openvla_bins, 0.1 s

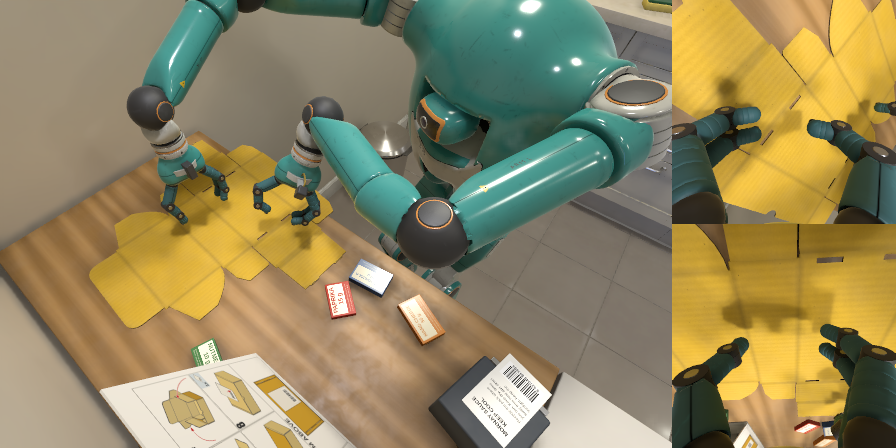R -292 -41 784, 9 66 75, 67 -59 44, 79, tips 0 -49 145, 12 48 147, -12 48 147. L -119 -15 762, -41 73 54, -91 -28 -31, 45, tips 0 32 129, 12 -30 131, -12 -30 131. Base. Camera 655, 1 -60 -80

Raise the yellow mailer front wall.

128 128 128 128 128 128 161 128 128 128 128 128 128 128 128 128 130 118 137 139 113 118 91 128 128 128 128 128 128 128 128 128 128 128 128
